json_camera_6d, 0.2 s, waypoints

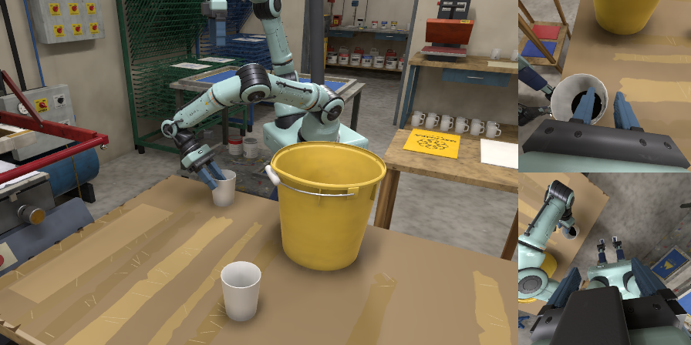R -139 -437 1259, -2 91 42, -32 -41 86, 94. L -134 31 1220, 61 79 3, -52 43 -73, 36. Camera 639, 2 -91 -42
{"right": {"position": [-0.139, -0.437, 1.259], "rotation": [-0.948, 0.119, -0.296, -0.319, -0.407, 0.856], "gripper": 0.094}, "left": {"position": [-0.134, 0.031, 1.220], "rotation": [0.592, -0.436, -0.678, -0.523, 0.432, -0.735], "gripper": 0.036}}

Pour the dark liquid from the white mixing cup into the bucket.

{"right": {"position": [-0.139, -0.437, 1.259], "rotation": [-0.948, 0.120, -0.296, -0.319, -0.407, 0.856], "gripper": 0.094}, "left": {"position": [-0.134, 0.031, 1.219], "rotation": [0.597, -0.432, -0.676, -0.524, 0.428, -0.736], "gripper": 0.000}}
